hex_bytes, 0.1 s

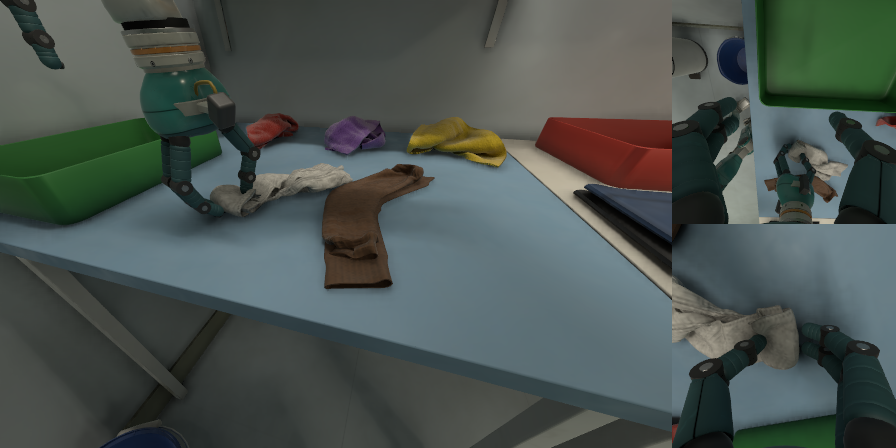R -152 150 282, 5 100 7, -61 9 -79, 38, tips 0 -28 146, 12 27 147, -12 27 147. L -373 -10 291, 0 100 1, 25 -1 97, 100, tips 0 59 146, 12 -58 147, -12 -58 147. Base. Head -20 35. Camera 176, 0 58 81, 100 0 0

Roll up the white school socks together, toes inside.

8047FD81F800800800B30800800800800800800800800800800800800800800800357800800800800800800800800800800800800800800
